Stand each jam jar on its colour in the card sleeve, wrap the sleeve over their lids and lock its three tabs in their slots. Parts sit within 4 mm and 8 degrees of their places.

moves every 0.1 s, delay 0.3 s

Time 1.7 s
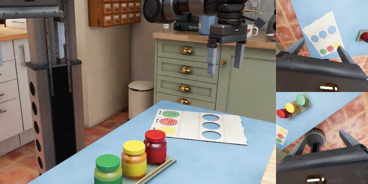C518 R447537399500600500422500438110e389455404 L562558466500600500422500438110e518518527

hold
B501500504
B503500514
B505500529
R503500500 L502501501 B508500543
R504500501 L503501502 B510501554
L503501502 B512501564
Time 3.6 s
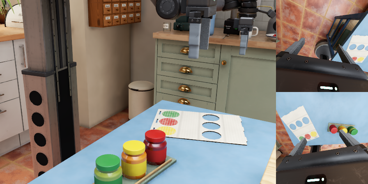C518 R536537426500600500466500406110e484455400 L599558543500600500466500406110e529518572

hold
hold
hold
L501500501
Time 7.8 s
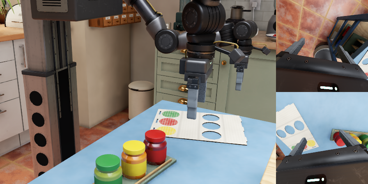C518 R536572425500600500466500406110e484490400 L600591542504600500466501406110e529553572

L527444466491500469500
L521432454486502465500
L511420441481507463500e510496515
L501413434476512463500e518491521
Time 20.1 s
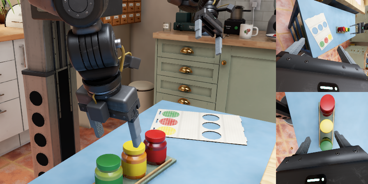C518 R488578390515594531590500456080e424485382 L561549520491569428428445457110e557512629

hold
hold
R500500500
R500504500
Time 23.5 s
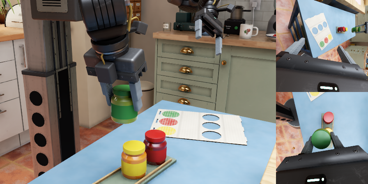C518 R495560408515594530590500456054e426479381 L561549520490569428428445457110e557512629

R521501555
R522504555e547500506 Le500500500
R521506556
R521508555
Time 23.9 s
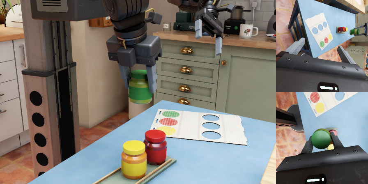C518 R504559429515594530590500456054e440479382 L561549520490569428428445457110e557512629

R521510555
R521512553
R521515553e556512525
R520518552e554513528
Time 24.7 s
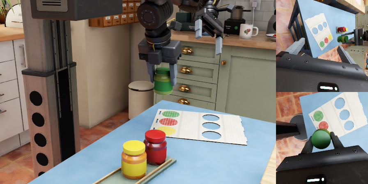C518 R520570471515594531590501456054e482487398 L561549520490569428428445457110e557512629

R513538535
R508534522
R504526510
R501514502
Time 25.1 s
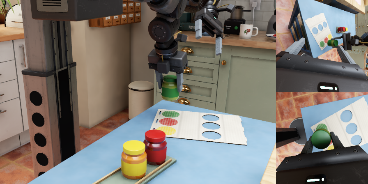C518 R526582488515594531590501456054e496498412 L561549520491569428428445457110e557512629

hold
hold
hold
R499504499
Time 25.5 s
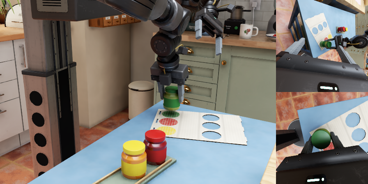C518 R527590491515594531590500456054e498504415 L561549520490569428428445457110e557512629

R498509499
R498513499
R499512500
R500508500
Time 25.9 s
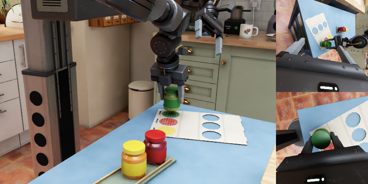C518 R527591491515594531590500456054e497505415 L561549520490569428428445457110e557512629

R500505501500499500518
R500502500
hold
hold
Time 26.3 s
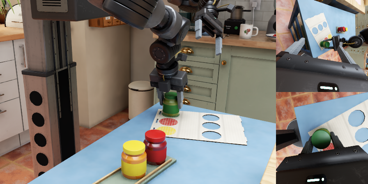C518 R527595491515594531590500456054e496508415 L561549520490569428428445457110e557512629

hold
hold
R500491500e503491500
R499481499500500500508e504484498
R499466496e503473493
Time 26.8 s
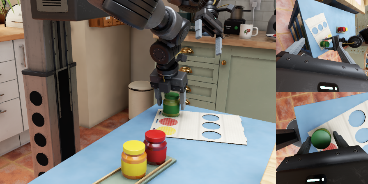C518 R527595491515594531590500457072e496508415 L561549520490569428428445457110e557512629

R497456490
R496452479
R493456468
R490467456
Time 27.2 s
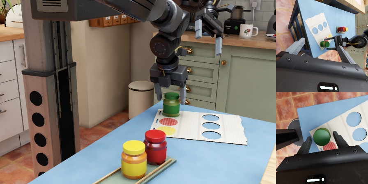C518 R527586490515594531590500457081e497499413 L561549520490569428428445457110e557512629

R488477449
R487487446e455485467
R488492445e452487469
R487497444e453491474
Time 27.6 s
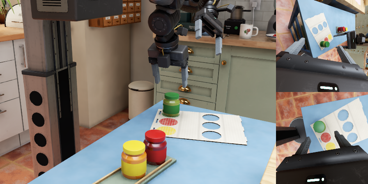C518 R524571477515594531590500457080e485488400 L561549520490569428428445457110e557512629

R487500443
R488504444
R487507443
R488509444
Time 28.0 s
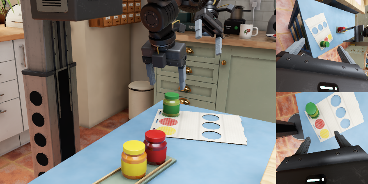C518 R519568455515594531590500457080e467484389 L561549520490569428428445457110e557512629

R488511445
R488515448
R488518451
R491519463e486503498
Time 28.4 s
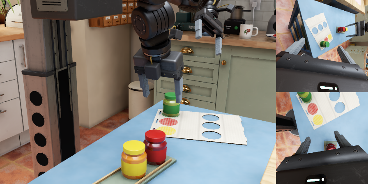C518 R515571433515594531590500457080e452485384 L561549520491569428428445457110e557512629

R495516478e496502499
R498510491
hold
R500501500
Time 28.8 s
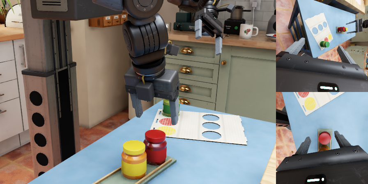C518 R511577416514594532590501457080e446486383 L561549520491569428428445457110e557512629

R500500500
hold
R500503500
R500509500
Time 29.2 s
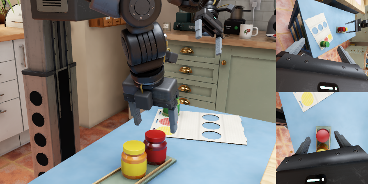C518 R511579414515594531590500457080e446486383 L561549520490569428428445457110e557512629

R500519500
R500530500
R500532500
R500527500
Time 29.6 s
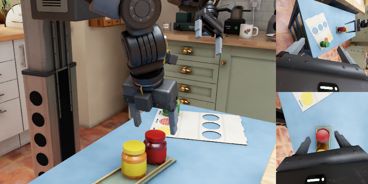C518 R511581414514594531590500457080e447488383 L561549520490569428428445457110e557512629

R500516499
hold
R500501500
hold
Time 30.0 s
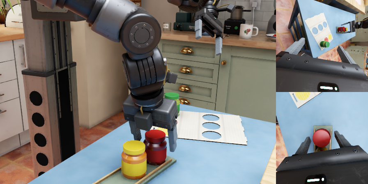C518 R511593414514594531590501457080e449494384 L561549520490569428428445457110e557512629

R500500501500500500462
hold
hold
hold
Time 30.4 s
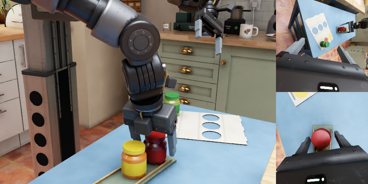C518 R511594414515594531590500457080e449494384 L561549520490569428428445457110e557512629

hold
hold
hold
hold
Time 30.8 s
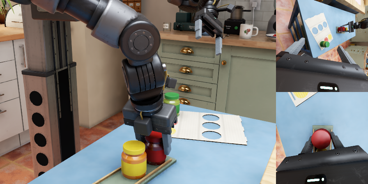C518 R511594414514594531590500457055e449494384 L561549520490569428428445457110e557512629

R500491502
R502483506
R506478521
R508480538e513494502
R511486552e522498505
R513492557e529502508
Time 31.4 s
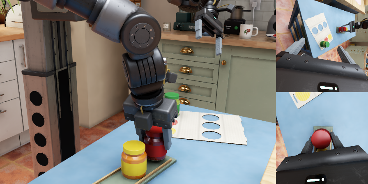C518 R511589417515594531590500456054e449492384 L561549520490569428428445457110e557512629

R514498559500500500500e534507511
R514500559e537510514
R513502560e541511518
R513502560e543510521
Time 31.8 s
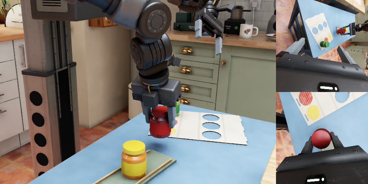C518 R516585438515594530590500456054e459492387 L561549520491569428428445457110e557512629

R513504559e545512526
R512505556e543512528
R510507544
R506507529
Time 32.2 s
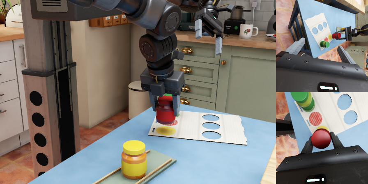C518 R521587462515594530590500456054e476497396 L561549520491569428428445457110e557512629

R502505513
R500502504
hold
R500499500
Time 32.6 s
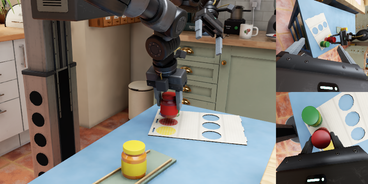C518 R524589475514594530590500457054e486501403 L561549520490569428428445457110e557512629

hold
R500501500
R500506499
R500510499
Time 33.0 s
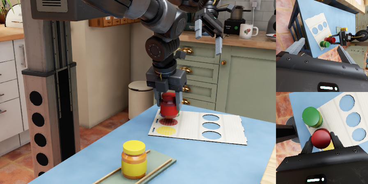C518 R524590475515594531590500456054e486501403 L561549520490569428428445457110e557512629

R500512500
R500510500
R500507500
R499503500500500500518
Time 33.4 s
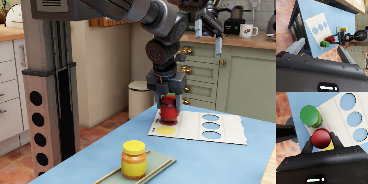C518 R524593475515594531590500457054e486504404 L561549520490569428428445457110e557512629

hold
hold
R500501500
hold
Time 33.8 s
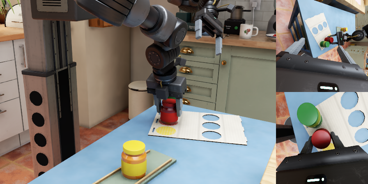C518 R524595475515594531590500457071e486505404 L561549520490569428428445457110e557512629

hold
hold
R499492500
R499482499500500500508
R499467495
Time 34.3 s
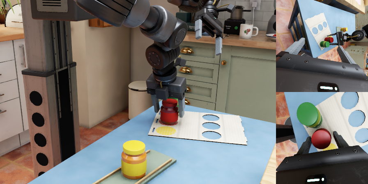C518 R524595475514594531590500457072e486505404 L561549520490569428428445457110e557512629

R497457490e494468487
R492455478e483466481
R487462466500500500500e471468476
R484474456
